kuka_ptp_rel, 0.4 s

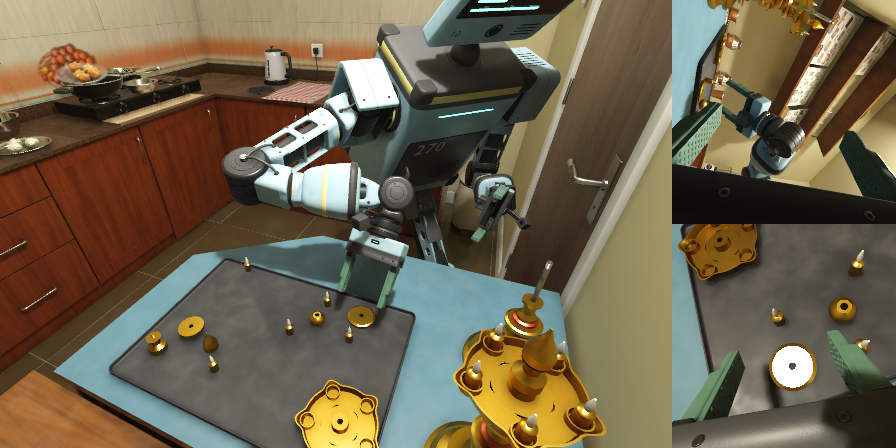R joints 79 72 -66 137 -145 105 112, 422 -408 79, 38 -51 -77, -81 -59 -1, 78. L joints 9 10 -31 130 -103 25 -154, 348 -37 122, 53 -82 21, 2 26 97, 110. Torso joints 379. Base. Camera 858 -633 578, -77 31 -56, 38 93 -1

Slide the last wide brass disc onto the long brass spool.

R: PTP_REL {A1 -0.31, A2 0.10, A3 -0.23, A4 0.02, A5 -0.53, A6 0.01, A7 0.26}
